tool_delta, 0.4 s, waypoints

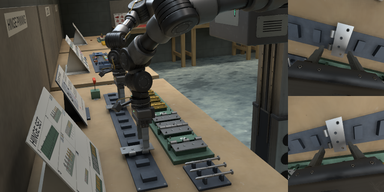R -138 463 1390, 2 100 -8, -23 8 97, 75. L -30 464 933, 2 100 -8, -23 9 97, 75. Base. Camera 514, -2 31 95, 100 6 0

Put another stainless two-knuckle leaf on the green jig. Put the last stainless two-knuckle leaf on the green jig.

R500501529 L500501528 B500500500
